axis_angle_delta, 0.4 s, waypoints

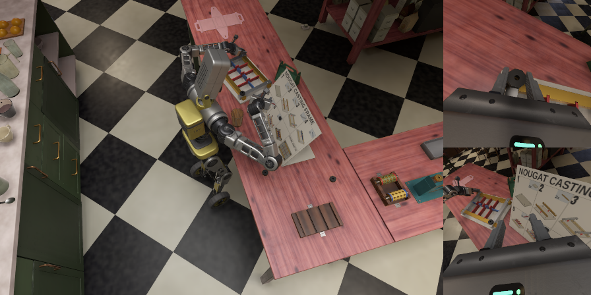R 343 -161 1285, 70 49 -53, 58 -82 0, 52. L 597 469 1020, 79 6 -61, 8 -100 0, 35. Base. Camera -344 -958 2547, 22 44 -87, 87 -49 -3

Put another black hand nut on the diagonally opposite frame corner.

right position: 0.0 0.0 0.0
left position: 0.0 0.1 0.0; rotation: -0.07 0.08 0.99 5.0; gripper: 2.5
base: 0.0 0.0 0.0
